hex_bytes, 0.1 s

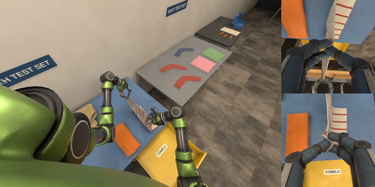R 65 719 293, -39 82 41, 72 0 69, 0, tips 0 -4 141, 12 8 145, -12 3 143. L -103 717 468, 29 91 -29, 72 -1 70, 0, tips 0 3 142, 12 -5 144, -12 -3 144. Base. Head 20 55. Camera 1823, 0 82 57, 100 0 0

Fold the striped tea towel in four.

7F87F080E8007F6801FFF8008008008008008008008008008087F1810800800800FFF800800800800800800800800800800800800800800
